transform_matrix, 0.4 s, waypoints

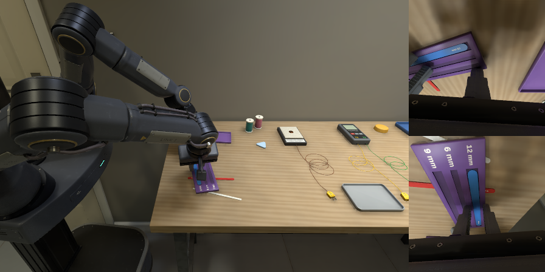R 515 51 24, -14 43 -89, -95 -31 0, 20. L 541 140 22, 44 -6 -90, 13 99 0, 0. Camera 614 -520 515, -10 84 -54, 99 12 0
right matrix: 0.275 -0.951 -0.141 0.515 -0.851 -0.309 0.425 0.051 -0.448 0.003 -0.894 0.024; gripper: 0.020
left matrix: -0.889 0.133 0.438 0.541 0.118 0.991 -0.063 0.140 -0.443 -0.004 -0.897 0.022; gripper: 0.000

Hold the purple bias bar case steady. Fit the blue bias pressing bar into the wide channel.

right matrix: 0.276 -0.951 -0.140 0.516 -0.851 -0.309 0.425 0.050 -0.447 0.002 -0.895 0.034; gripper: 0.026
left matrix: -0.890 0.133 0.437 0.541 0.118 0.991 -0.061 0.140 -0.441 -0.003 -0.898 0.020
